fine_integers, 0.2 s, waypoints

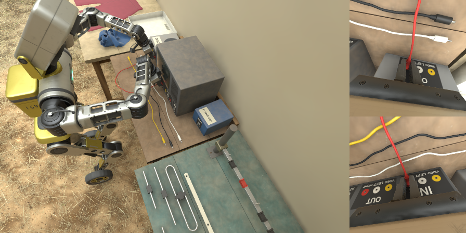R 516 48 849, 38 3 -92, -9 100 0, 10. L 534 275 849, 38 1 -93, -2 100 0, 10. Base. Camera 315 -667 1732, 22 46 -86, 95 -31 7
51632,4773,84891,-1183,27455,244,1031,53351,27544,84941,-249,27545,65,1031,0,0,0

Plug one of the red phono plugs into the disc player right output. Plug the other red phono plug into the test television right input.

51612,4770,84882,-1168,27270,283,2231,53330,27546,84932,-254,27352,34,2231,77,11,-4
